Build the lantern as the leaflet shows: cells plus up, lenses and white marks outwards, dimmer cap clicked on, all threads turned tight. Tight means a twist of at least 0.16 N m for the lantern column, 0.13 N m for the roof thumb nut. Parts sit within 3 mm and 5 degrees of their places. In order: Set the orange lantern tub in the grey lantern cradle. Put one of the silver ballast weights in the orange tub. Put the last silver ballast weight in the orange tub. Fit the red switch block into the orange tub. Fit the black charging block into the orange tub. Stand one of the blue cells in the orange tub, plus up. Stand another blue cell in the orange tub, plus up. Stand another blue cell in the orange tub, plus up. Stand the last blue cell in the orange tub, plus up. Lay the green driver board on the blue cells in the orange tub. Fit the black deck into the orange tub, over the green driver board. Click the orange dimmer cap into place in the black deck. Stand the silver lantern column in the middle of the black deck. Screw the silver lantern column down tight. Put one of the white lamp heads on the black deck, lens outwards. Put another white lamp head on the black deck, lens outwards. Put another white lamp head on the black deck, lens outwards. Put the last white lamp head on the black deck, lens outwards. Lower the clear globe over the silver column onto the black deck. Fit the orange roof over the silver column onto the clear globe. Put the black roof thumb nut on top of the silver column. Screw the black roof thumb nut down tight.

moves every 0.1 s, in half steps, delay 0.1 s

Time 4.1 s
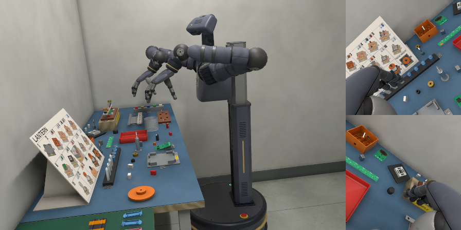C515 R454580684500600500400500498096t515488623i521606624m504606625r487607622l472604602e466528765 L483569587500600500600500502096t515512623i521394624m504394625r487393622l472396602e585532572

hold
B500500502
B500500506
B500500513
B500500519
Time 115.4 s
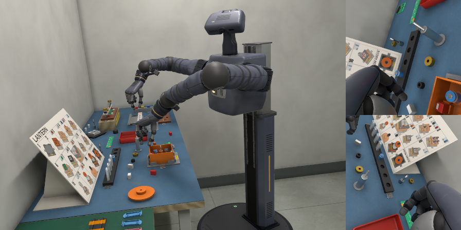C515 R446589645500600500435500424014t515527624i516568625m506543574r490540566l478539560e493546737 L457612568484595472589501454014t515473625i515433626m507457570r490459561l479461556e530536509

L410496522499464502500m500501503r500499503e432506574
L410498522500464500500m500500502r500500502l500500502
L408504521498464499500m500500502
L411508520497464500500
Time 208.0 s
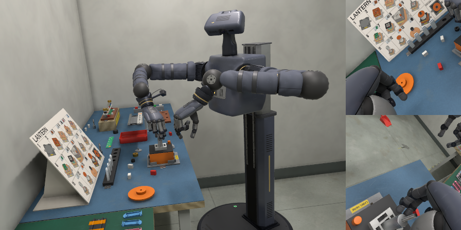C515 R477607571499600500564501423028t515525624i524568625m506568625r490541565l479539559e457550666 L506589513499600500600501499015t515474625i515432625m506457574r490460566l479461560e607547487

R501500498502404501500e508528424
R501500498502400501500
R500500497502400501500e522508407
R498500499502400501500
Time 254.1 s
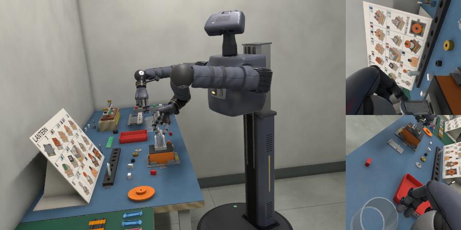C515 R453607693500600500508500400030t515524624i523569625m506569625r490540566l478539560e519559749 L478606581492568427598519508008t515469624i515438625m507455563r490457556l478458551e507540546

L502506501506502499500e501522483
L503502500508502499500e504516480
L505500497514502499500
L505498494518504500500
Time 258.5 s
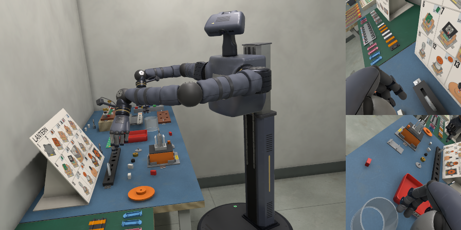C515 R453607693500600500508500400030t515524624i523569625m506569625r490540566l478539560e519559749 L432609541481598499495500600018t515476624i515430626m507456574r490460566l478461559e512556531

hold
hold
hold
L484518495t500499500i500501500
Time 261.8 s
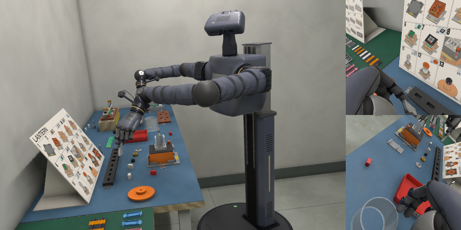C515 R453607693500600500508500400030t515524624i523569625m506569625r490540566l478539560e519559749 L442601543467594508542507591007t515469624i516438625m507455563r490459557l478459552e526552510

Re500496500 L573480521504558514500r499499499l500499499e597494429
L573484521506558515500e600502437
Re500506500 L573486521506560515500e608508444
L573484521507560514500e612504452
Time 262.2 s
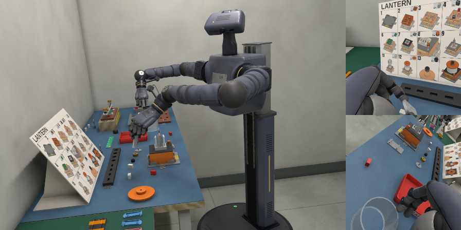C515 R453607693500600500508500400030t515524624i523569625m506569625r490540566l478539560e519558749 L460596549465589528579512560007t516469624i516438625m507455563r490458556l478458551e552551492

L572490520508558512500e607506464
Re502500501 L570494519511558512500e602502473
L567502519512556510500
L552512519512546507500
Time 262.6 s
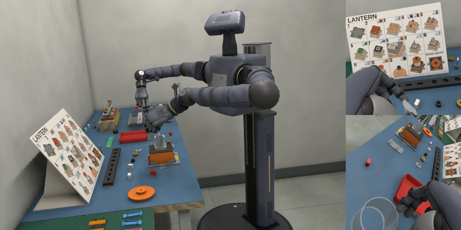C515 R453607693500600500508500400030t515524624i523569625m506569625r490540566l478539560e519558749 L475595554473584547596517524007t516469624i516438625m507455563r490458556l478458551e574552485

L533524519509536505500
L515536523505520504500
L500540526
L498536524
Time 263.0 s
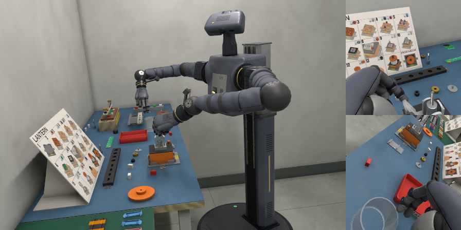C515 R453607693500600500508500400030t515524624i523569625m506569625r490540566l478539560e519558749 L480601560479581554598519508007t516469624i516438625m507455563r490458556l478458551e576555485

L497524516
L499512507
hold
L500500500
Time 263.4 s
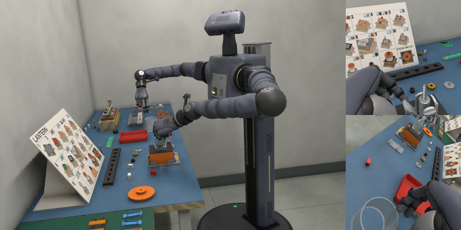C515 R453607693500600500508500400030t515524624i523569625m506569625r490540566l478539560e519558749 L480605562479581554598519509007t516469624i516438625m507455563r490458556l478458551e574558485

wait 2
L500504500
L500510503498500499500
L502508501497500497500
L501504498494500498500
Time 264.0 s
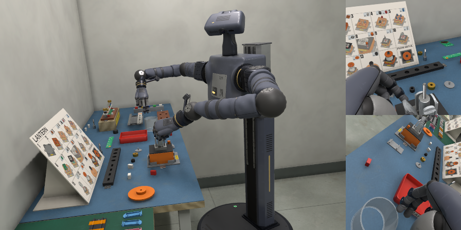C515 R453607693500600500508500400030t515524624i523569625m506569625r490540566l478539560e519558749 L480606562480582554598519508007t516469624i516438625m507455563r490458556l478458551e573559485

L504500501488498498500
L505498507484496497500
L501498511482496493500
L497498510483498486500
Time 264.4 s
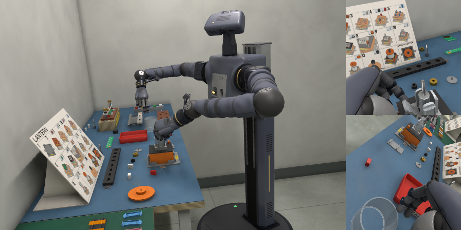C515 R453607693500600500508500400030t515524624i523569625m506569625r490540566l478539560e519558749 L481606562480587546598518509007t516469624i516438625m507455563r490458556l478458551e570558486

L494500511483498483500e451468509
L494502511481498485500
L494502511482498488500
L492502509485498487500
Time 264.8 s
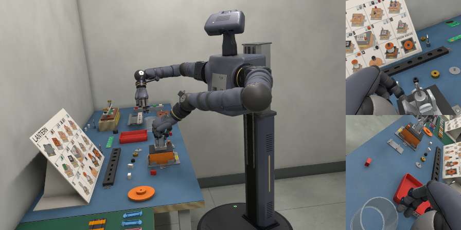C515 R453607693500600500508500400030t515524624i523569625m506569625r490540566l478539560e519558749 L480607564490594533599508509007t516469624i516437625m507455563r490458556l478458551e560552489

L492504509486500489500
L492506509488500490500
L494504508491500492500
hold
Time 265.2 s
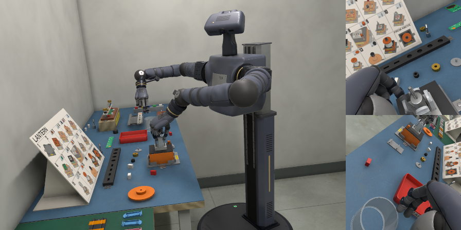C515 R453607693500600500508500400030t515524624i523569625m506569625r490540566l478539560e519558749 L478608566497597524600501509007t516469624i516438625m507455563r490458556l478458551e552549492

hold
hold
R501502498t500493500i500507500m500507500 L500502500t501492498i501508498r500499500
R504504498t500485500i500515500m500515500 Lt500499500i500501500r500499500
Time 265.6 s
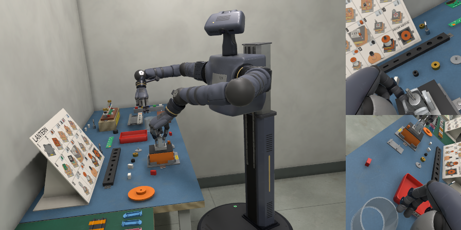C515 R453607693500600500508500400031t515524624i523570625m506570625r490540566l478539560e519558749 L478608566498597523600500509007t516469624i516437625m507455563r490458556l478458551e551549492

R504504498t500478500i500522500m500522500 Lt500501500i500499500r500501500
R503502500t500474500i500525500m500525500 Lt500502500i500498500r500501500
R503502500t500480500i500519500m500519500 Lt500503500i500497500
L500498500t500505500i500495500m500500502r500500501l500501501
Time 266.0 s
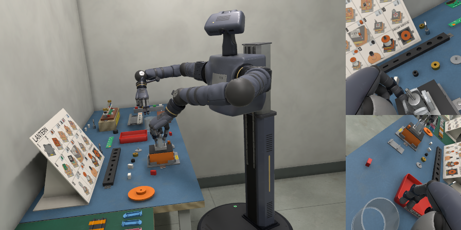C515 R453607693500600500508500400086t515496625i524598626m506597626r490540566l478539560e519558749 L478608566498597523600500509011t515471624i515435626m507455563r490458556l478458551e551549492

R501502498 L501486496m500501505r500501504l501503503
R501502498 L500470490t500503500m500502507r500501507l500501504
R503502500 L499456479499500502500m499501507r500501506l501501503
R503502500 L496454463497500500500m499500506r500500504l501500505
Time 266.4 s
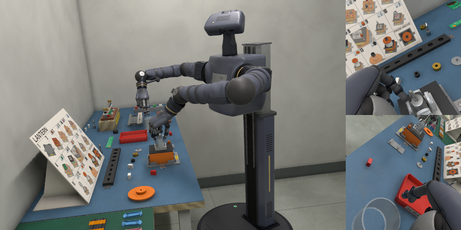C515 R454608693500600500508500400096t515491624i523601626m506603626r490540566l478539560e519558749 L478604565497597523600501509017t515475624i515430626m507457569r490460561l478460554e554547491

R504502498 L491474436494500501500m500500502r500500502e537480489
R504504498 L487498412493500499500m500500502r500500502l500500504e545494485
R511514493 L484514399493500499500m500500502r500500502e544502487
R519526490 L484520399492500501500
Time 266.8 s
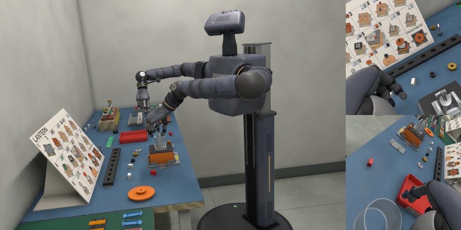C515 R455609693500600500508500400096t515490624i523601626m506603626r490540566l478539560e520559750 L476600549497598519600501509017t515476624i516430626m506457573r490460565l479461559e563545488

R520538491 L484524402490500500500
R515544494 L484528402490500500500
R507538498 L483530404490500500500
R503528500 L483532404492500501500
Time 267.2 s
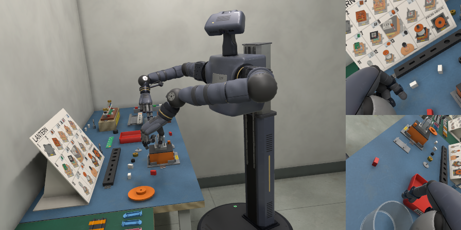C515 R458616691500600500508500400096t515490624i523601626m506603626r490540566l478539560e522559750 L472605530497599513600502508017t515476624i516430626m506457574r490460566l478461560e568547487

R500514500 L483534404492500501500
L485536405490498500500e500508500
L485538408490500500500e497504500
L485538411492500501500
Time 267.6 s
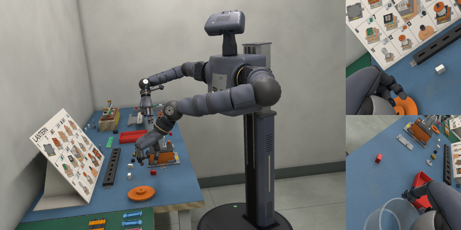C515 R458620691500600500508500400096t515490624i523601626m506603626r490540566l478539560e522559750 L468613507498600505600502508017t515476624i516430626m506457574r490460566l478461560e570550486

L488540423492500501500
L490536440493500502500
L494520467
hold
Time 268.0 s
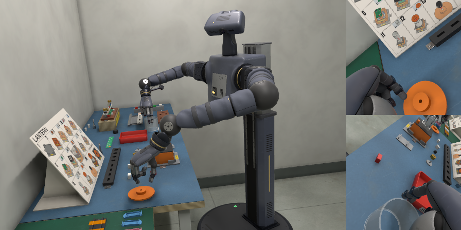C515 R458620691500600500508500400096t515490624i523601626m506603626r490540566l478539560e521558750 L465621491497600500600503508017t515476624i516430626m506457574r490460566l478461560e568553486

hold
L502498501498500499500
hold
hold
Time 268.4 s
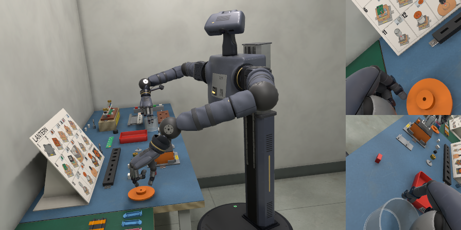C515 R458620691500600500508500400096t515490624i523601626m506603626r490540566l478539560e521558750 L465621491497600500600503508017t515476624i516430626m506457574r490460566l478461560e568553486

R501502498t500505501i500499500m500496500
Rt500513501i500491500m500489500 L500500500
R498502499t500512500m500489500
Rt500509500i500494499m500490500
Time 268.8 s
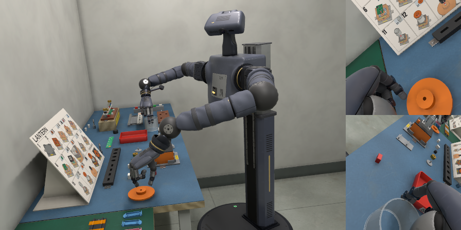C515 R458620690500600500508500400078t515500625i523594626m506594626r490540566l478539560e521558750 L465621491497600500600503508017t515476624i516430626m506457574r490460566l478461560e568553486

R500500500t500498500i500505499m501500500
Rt500503501i500502500m500499500l501500499
Rt500509501i500499501m500497500r500500497l501500497
Rt500513501i500495501m500495500
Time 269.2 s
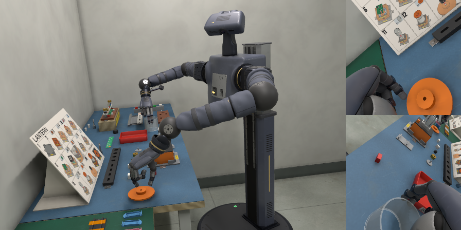C515 R458620690500600500508500400080t515500625i523596626m506593626r490540566l479539559e521558750 L465621491497600500600503508017t515476624i516430626m506457574r490460566l478461560e568553486

Rt500510500m500494499r500500497l501500497
R500498500r500500497l501501497
R500486500m500493499r500500497
R500470500t500510500i500497500m500493500r500500497l500500498
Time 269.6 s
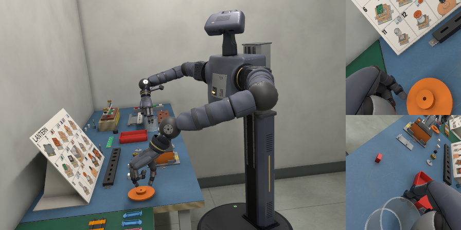C515 R458619691500600500508500400077t515502625i524594626m506593625r490540561l479540555e521558750 L465621491497600500600503508017t515476624i516430626m506457574r490460566l478461560e568553486

R501450498r500500497l500500498
R502432494e503506500
R506426471e490504497
R508426442m500492500r500501498l500501498e478500495
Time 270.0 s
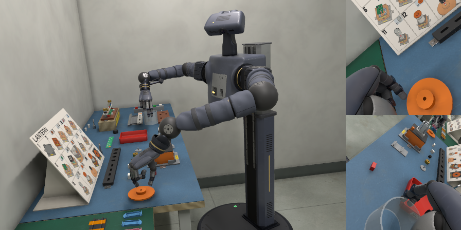C515 R459606688499600500508500400076t516502625i524594626m506593625r490540558l479540553e522559750 L465621491497600500600503508017t515476624i516430626m506457574r490460566l478461560e568553486

R515438419
R515452406
R517462400r499502499l500501499
R518466399
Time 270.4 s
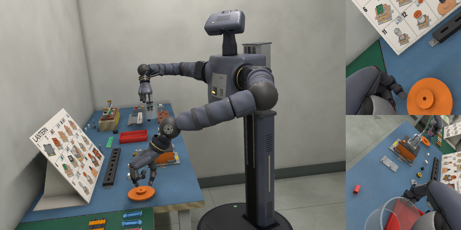C515 R462595669500600500508500400076t516502625i524594626m506593625r490541557l478541551e512556747 L465621491497600500600503508017t515476624i516430626m506457574r490460566l478461560e568553486

R518468399
R517470397
R518472396
R518474396
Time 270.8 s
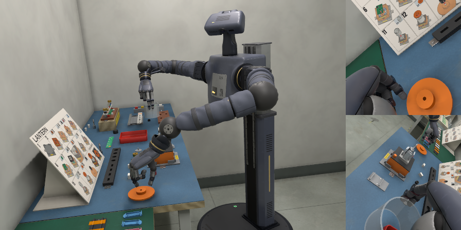C515 R465588646500600500508500400076t516502625i524594626m506593625r490542556l478541551e496551740 L465621491497600500600503508017t515476624i516430626m506457574r490460566l478461560e568553486

R518474396e424462441
R518476396e425462431
R518476396e428462423
R518478396e435458416
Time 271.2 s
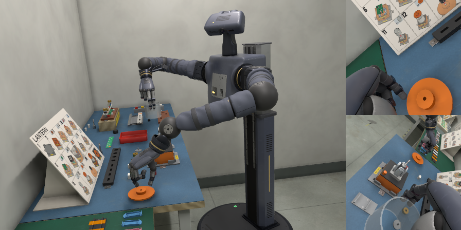C515 R469583623500600500508500400076t516502625i524594626m506593625r490542556l478541551e479543724 L465621491497600500600503508017t515476624i516430626m506457574r490460566l478461560e568553486

R518480396
R516480395
R518482393
R518484393
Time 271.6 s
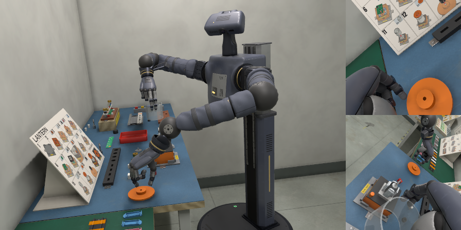C515 R473579600500600500508500400076t516502625i524594626m506593625r490542556l478541551e467534703 L465621491497600500600503508017t515476624i516430626m506457574r490460566l478461560e568553486

R518488396e472466395
R518492396e481468397
R517504403
R514524416
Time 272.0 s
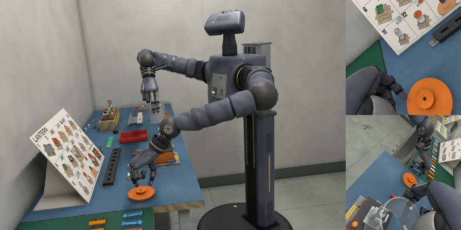C515 R476577580500600500509500400076t516502625i524594626m506593625r490542556l478541551e462529686 L465621491497600500600503508017t515476624i516430626m506457574r490460566l478461560e568553486

R506560451
R500588484e490532481
R497584503
R498566506
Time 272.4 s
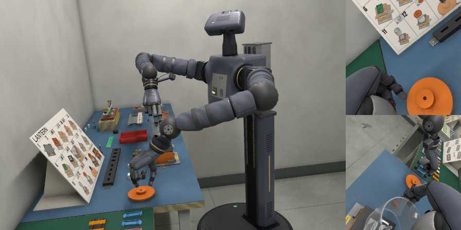C515 R477593571500600500508500400076t516502625i524594626m506593625r490542556l478541551e459534673 L465621491497600500600503508017t515476624i516430626m506457574r490460566l478461560e568553486

R500548503
R500532500
R500516500
hold
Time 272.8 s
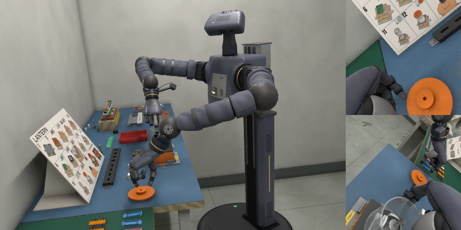C515 R477601571500600500508500400076t516502625i524594626m506593625r490542556l478541551e458538672 L465621491497600500600503508017t515476624i516430626m506457574r490460566l478461560e568553486

hold
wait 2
R500502503
R502506504
R500508503
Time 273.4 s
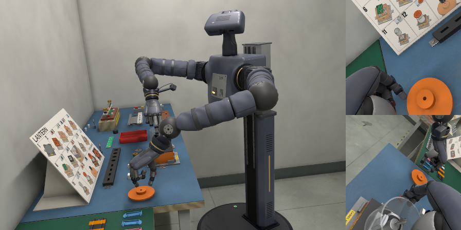C515 R477601571500600500508500400076t516502625i524594626m506593625r490542556l478541551e458538673 L465621491497600500600503508017t515476624i516430626m506457574r490460566l478461560e568553486

R499506502
R500504500
R500504500
R500506500
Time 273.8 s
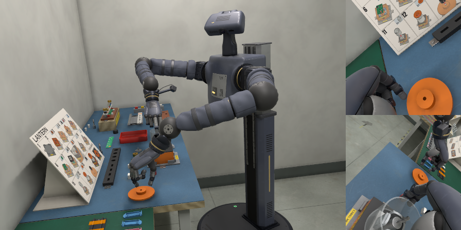C515 R477602572500600500508500400076t516502625i524594626m506593625r490542556l478541551e458539673 L465621491497600500600503508017t515476624i516430626m506457574r490460566l478461560e568553486

R500508500
R500510500t499511501r500501500
R500510500
R500510500
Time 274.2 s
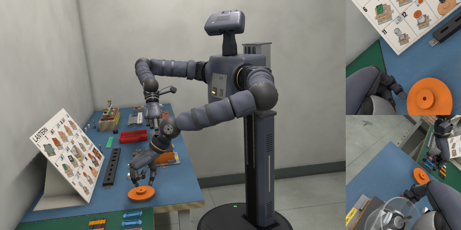C515 R477604572500600500508500400076t515502625i524594626m506593625r490542556l478541551e458540672 L465621491497600500600503508017t515476624i516430626m506457574r490460566l478461560e568553486

hold
hold
hold
hold
hold
